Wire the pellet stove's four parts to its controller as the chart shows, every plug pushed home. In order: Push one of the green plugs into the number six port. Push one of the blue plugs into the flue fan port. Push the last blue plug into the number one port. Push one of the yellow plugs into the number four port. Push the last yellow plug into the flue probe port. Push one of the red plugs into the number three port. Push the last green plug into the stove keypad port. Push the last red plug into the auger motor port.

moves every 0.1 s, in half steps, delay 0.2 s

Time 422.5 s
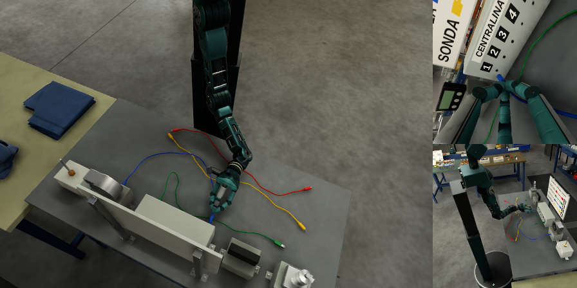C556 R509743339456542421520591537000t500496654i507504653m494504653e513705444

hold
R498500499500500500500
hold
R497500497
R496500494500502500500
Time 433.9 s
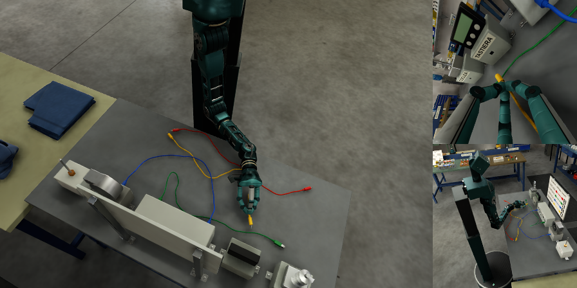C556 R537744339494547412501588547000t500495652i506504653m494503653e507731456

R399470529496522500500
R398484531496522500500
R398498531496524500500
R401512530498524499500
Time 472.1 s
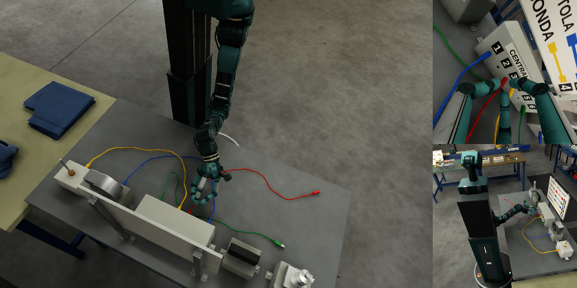C556 R497733344467545417410458513020t500482652i516509653m484509653e516728451

R606472497500486485500
R606470497500484485500
R606472497500484485500
R607470498500484485500
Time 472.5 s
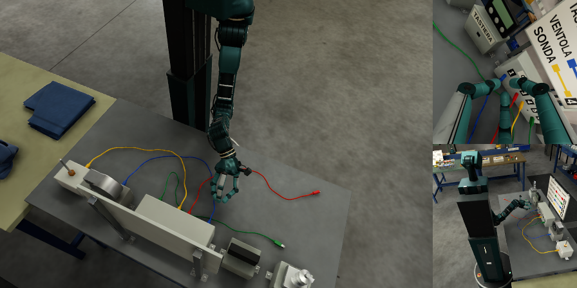C556 R519727343480548415406468504020t500482652i516509653m484509652e520728449

R605470499502484486500
R598472500502484486500
R589474501501486487500
R574478501500490489500
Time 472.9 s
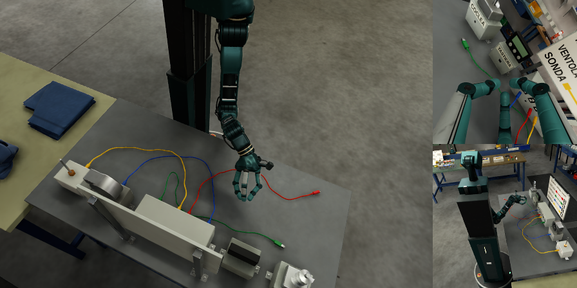C556 R541721343494550414403478494020t500482652i516509653m484509652e525726445

R558482501499492491500
R534490501
hold
R500500500500498500500
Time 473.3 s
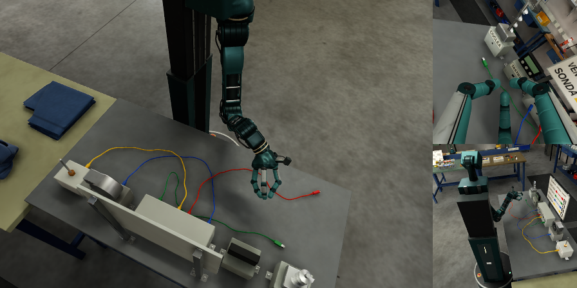C556 R555717343503550414402484487020t500482652i516509653m484509652e528725442

R497500501
hold
R498500499
B503500493
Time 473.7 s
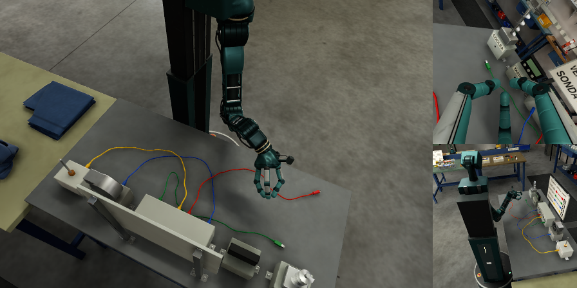C556 R556717343504550414402485486020t500482652i516509653m484509652e528725442

R500500500 B508500480
R500500500 B514500463
R502502496 B519499448
R500502496 B524499436
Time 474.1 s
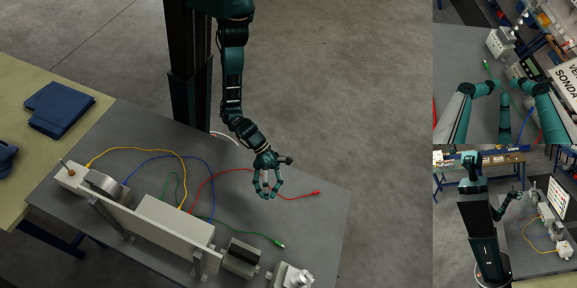C556 R552716341501550413402485490020t500482652i516509653m484509652e528725440

R499500497500502500500 B527498428
R498500499 B529498424
B530498423
B529498426
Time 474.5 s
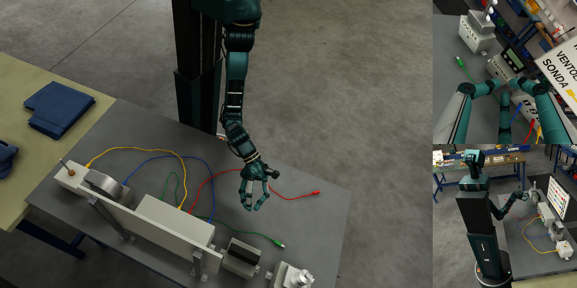C556 R533717329485550415402485508020t500482652i516509653m484509652e527725430

B526498430
B523498439
B519499452
B514499466
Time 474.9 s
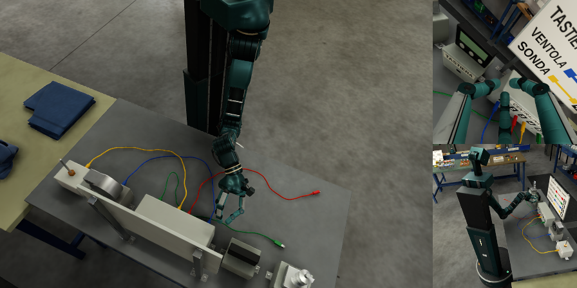C556 R509717319467550420405484529020t500482652i516509653m484509652e524725420

R502500501 B507500481
R504498502
R503498503500498500500
hold
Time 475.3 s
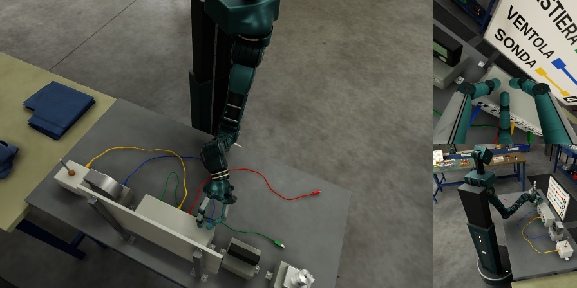C556 R499717317461550423408485537020t500482652i516509653m484509652e523725417

R500500500
hold
hold
hold
